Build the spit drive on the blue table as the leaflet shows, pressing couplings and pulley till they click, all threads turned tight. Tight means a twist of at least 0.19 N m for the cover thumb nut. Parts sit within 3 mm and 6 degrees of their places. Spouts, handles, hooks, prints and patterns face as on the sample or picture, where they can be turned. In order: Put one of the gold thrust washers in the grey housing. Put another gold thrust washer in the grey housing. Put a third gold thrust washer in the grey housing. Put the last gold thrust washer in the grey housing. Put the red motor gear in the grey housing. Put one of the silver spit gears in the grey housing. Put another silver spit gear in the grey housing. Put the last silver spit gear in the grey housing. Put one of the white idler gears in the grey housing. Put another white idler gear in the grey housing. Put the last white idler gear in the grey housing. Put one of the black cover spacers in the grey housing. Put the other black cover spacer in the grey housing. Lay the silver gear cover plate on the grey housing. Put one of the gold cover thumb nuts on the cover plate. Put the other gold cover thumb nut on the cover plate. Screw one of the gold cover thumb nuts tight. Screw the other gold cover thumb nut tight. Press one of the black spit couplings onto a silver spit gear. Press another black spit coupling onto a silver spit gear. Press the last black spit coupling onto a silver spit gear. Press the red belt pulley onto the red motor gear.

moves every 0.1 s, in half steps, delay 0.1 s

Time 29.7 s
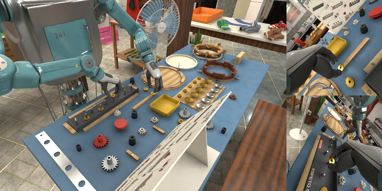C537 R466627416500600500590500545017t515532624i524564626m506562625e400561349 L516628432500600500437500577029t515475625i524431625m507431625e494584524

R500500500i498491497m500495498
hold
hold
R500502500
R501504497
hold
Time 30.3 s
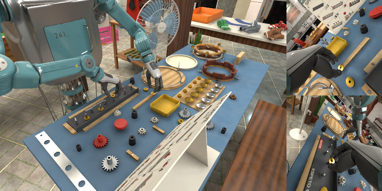C537 R466628416500600500589500545017t515532624i523564625m506562625e400561350 L516628432500600500437500577029t515475625i524431625m507431625e494584524

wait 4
L500502500
R500502500 L500506500
R500504500 L498510501
R500506500 L498510501
R500508500 L500510500
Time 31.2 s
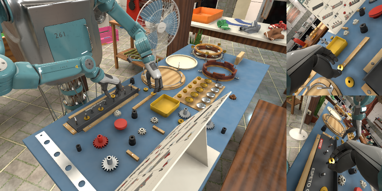C537 R466628415500600500590500545017t515532624i523564625m506562625e400561350 L516630432500600500437500577029t515475625i524431625m507431625e493584524

R500510500 L500512500
R500510500 L500512500
R500508500 L500510500
R500508500 L500510500
R500508500 L498512501
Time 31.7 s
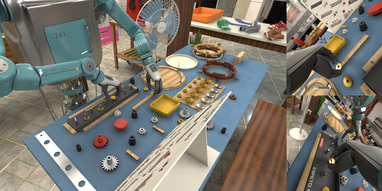C537 R466630415500600500590500544017t515532624i523564625m506562625e400562350 L516632432500600500437500577029t515475625i524431625m507431625e493585524

R500508500 L498512501
R500510500 L500510500
R500510500 L502508499t500494500i500505500m500505500
R498508501 L500506500
R500506500t501507499i499495499m500497499 L500504500t500494500i500506500m500505500
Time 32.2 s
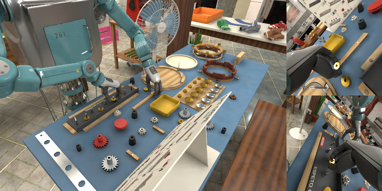C537 R466633415500600500590500545017t515532624i523564625m506562625e399564351 L516635432500600500437500577024t515473625i524434626m507434625e492586524

R500504500500502500500t501500500i500499500m500499500 Lt500497500i500501500m500505500
Rt500499500i500501500m500501500 Lt500496499i499503499m500502499
Rt500499500i500502500m500502500 Lt501490497i499505498m500504498
Rt500499500i500502500m500503500 Lt501484495i499508498m499506497
Rt500498500i500503500m500503500 Li499508498
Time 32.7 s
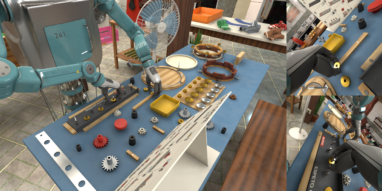C537 R466634415500600500590500544021t515529625i523566626m506564625e399565351 L516635432500600500437500577019t515470625i524436625m507437625e492586524

Lt501485495i498510497m499507497
Ri500500499 Li498510497m500507497
Rt500499500i500499500m500501500
hold
hold
R500484500 L500488500500504500500
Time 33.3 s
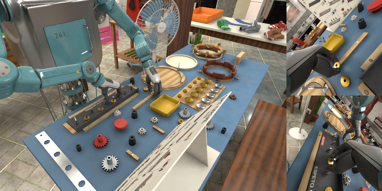C537 R466634415500600500590500544025t515527625i523567626m506567625e399565351 L516635432500600500437500577017t515468624i524436625m506437625e492586524

R499466498500502500500t501501500i500499500 L497474499500510500500
R500442491500510500500i500498500m500498500 L488460500500522500500
R498430476500518500500 L477454499500532500500
R495436447500526500500e473462469 L465456499500536500500
R493452419500532500500 L453464499500538500500
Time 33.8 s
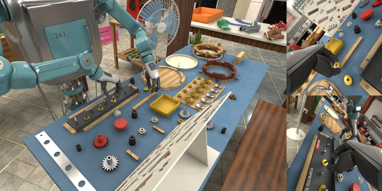C537 R465621412500600500593500536023t515528624i523566626m506565625e396558346 L513627432500600500451500587017t515468624i524436625m506437625e496580527

R492468401500536500500 L444472499500540500500
R491480395500536500500 L440478500501540502500
R491488395500536500500 L440484500501540502500
R491492395498536501500 L439488498498540501500e512484500
R491496395498536501500 L437490499498540501500
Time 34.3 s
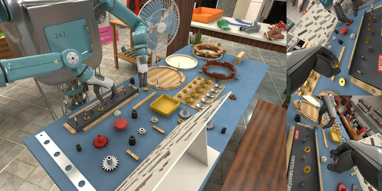C537 R463615386500600501600500504022t515528624i523565626m506565625e381553339 L498621432500600500485500599017t515468624i524436625m506437625e499576528

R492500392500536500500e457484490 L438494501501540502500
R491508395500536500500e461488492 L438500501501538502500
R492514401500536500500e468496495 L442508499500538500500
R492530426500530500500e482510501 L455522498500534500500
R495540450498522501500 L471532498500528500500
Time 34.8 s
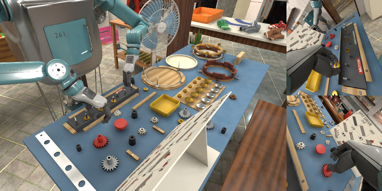C537 R461616359500600501596500472022t515528624i523565626m506565625e371551338 L482621432500600500521500598017t515468624i524436625m506437625e500576526

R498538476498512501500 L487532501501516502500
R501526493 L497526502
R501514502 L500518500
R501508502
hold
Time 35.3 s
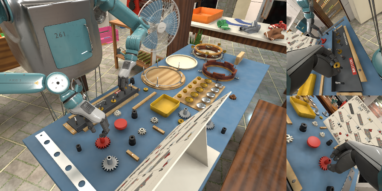C537 R461623355500600500594500465022t515528624i523565626m506565625e372554339 L479627432500600500530500595017t515468624i524436625m506437625e499578525

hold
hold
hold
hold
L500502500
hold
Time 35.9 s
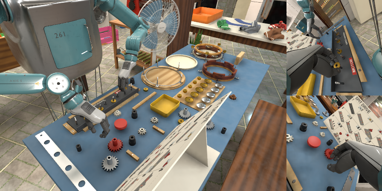C537 R461624355500600500594500465022t515528624i523565626m506565625e372554339 L479627432500600500530500595017t515468624i524436625m506437625e499578525

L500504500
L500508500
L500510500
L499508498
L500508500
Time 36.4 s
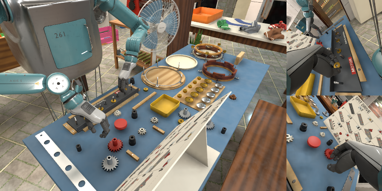C537 R461624355500600500594500465022t515528624i523565626m506565625e372554339 L479629432500600500530500595017t515468624i524436625m506437625e499578525

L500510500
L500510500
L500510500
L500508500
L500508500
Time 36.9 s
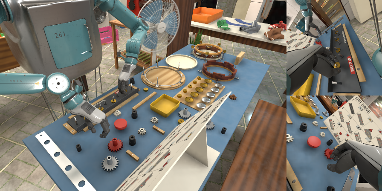C537 R461624355500600500594500465022t515528624i523565626m506565625e372554339 L479632432500600500530500595017t515468624i524436625m506437625e498579525

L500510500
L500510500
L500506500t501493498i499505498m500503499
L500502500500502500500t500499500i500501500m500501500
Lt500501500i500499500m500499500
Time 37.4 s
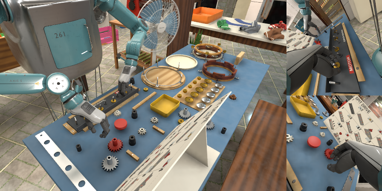C537 R461624355500600500594500465022t515528624i523565626m506565625e372554339 L479633431500600500530500595017t515469624i524436625m506437625e498580525

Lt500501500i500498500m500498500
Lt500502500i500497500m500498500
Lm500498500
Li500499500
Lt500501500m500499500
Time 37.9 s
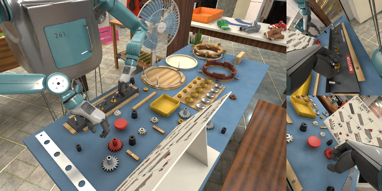C537 R461624355500600500594500465022t515528624i523565626m506565625e372554339 L479633432500600500531500595023t514472624i524432626m506434625e498580524

Lt501501500m500499500
R500496500 L500498500t501502500
R502484499 L500484500
R511470496 L503464501t500499500
R540468489 L510440501500492500500t500495499i500503499m500502499
R566478483 L523422501500484500500t500498500i500502500m500501500
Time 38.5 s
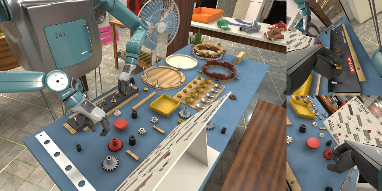C537 R462620354500600500594500465022t515528624i523565626m506565625e374552338 L480628432500600500530500595025t515473624i524433625m506433625e500577525

R567500485 L555428499500478500500t500496499i499503499m500502499
R549520488 L582446499500474500500t501491498i499504499m500504499
R524528493e526508508 L598468499500472500500t500499500i500501500m500500501
R508524498499500498500 L605482498500472500500t500496499i500502500m500502500
R500516500 L609490498500472500500t499506502i501498501m500498501
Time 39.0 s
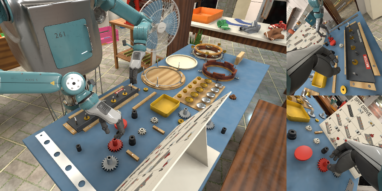C537 R475622351499600500594501465022t515528624i523565626m506565625e384554341 L498614431500600500509500600015t516466623i523437625m506436625e504570527

L607494499500472500500
R500504500 L596500498499474498500
L578502499499478498500i500499500
R500500500 L553504500500486500500t500501500
L531504498500492500500
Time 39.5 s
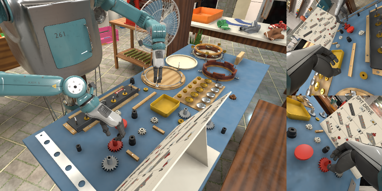C537 R475624351500600500594500465022t515528624i523565626m506565625e384555341 L523613431499600500486500599021t515471625i524435625m506435625e506568525

L515504498
hold
hold
hold
R502504499
R502510496
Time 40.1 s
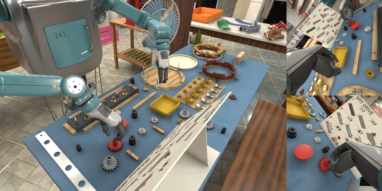C537 R475624351500600500594500465022t515528624i523565626m506565625e384555341 L525614431500600500484500599022t515472625i524435625m506435625e506568525

R502514496
R502516499
R501520502
R500524500
R500526500
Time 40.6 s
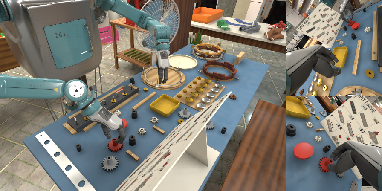C537 R475628351500600500594500465022t515528624i523565626m506565625e385557342 L525614431500600500484500599022t515472625i524435625m506435625e506568525

R500524500t500503500i500496500m500497500
R500518500t500505500i500494500m500495500
R500512500i500494500m500495500
R500506500t500505500i500498500m500495500
Rt500505500i500500499m500498500
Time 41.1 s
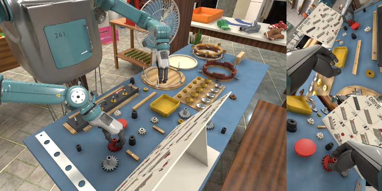C537 R475633350500600500594500465013t516532625i524560626m506561625e385560343 L525614431500600500484500599022t515472625i524435625m506435625e506568525

Rt500504499i500496499m500498499
Rt500509497i499493498m500496498
Rt501510496i499492498m500495497
Ri499494498
Rt501511496i499493498m499494497
